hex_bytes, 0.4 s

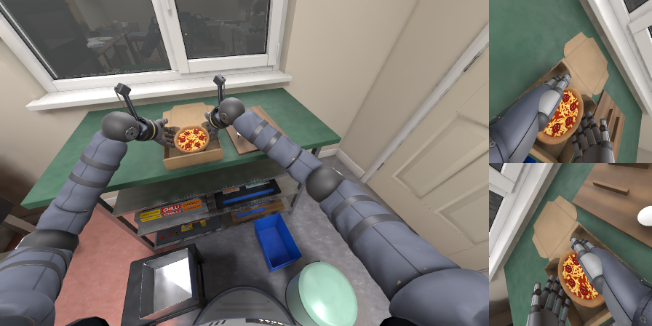R -198 333 513, -96 28 7, 24 63 74, 30, tips 55 104 75, 27 143 97, 5 154 102, -18 144 99, -40 123 85. L -214 332 507, 76 29 58, 61 -63 -48, 29, tips 56 -104 74, 27 -144 96, 4 -153 102, -18 -145 97, -40 -123 85. Base. Head 0 46. Camera 443, 0 72 70, 100 0 0

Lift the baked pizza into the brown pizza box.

7558958427BE79081DB1B80080080080080080080080080080080080080080080075576284A8527A47DBB198008008008008008008008008008008008007EB7DC7C4800800800800800
